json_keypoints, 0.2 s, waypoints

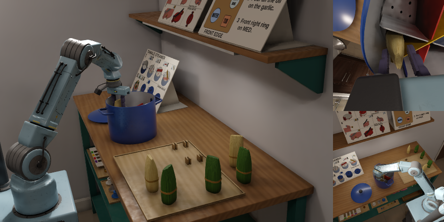R 458 400 141, 0 0 -100, 63 -77 0, 37. Camera 129 -1221 706, 31 88 -35, 93 -35 -5
{"arm": {"points": [457.4, 400.5, 261.1, 439.9, 422.4, 141.0, 475.9, 378.3, 141.1]}}

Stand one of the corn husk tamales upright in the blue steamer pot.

{"arm": {"points": [457.5, 401.6, 281.0, 439.2, 423.0, 160.9, 475.3, 379.0, 161.0]}}
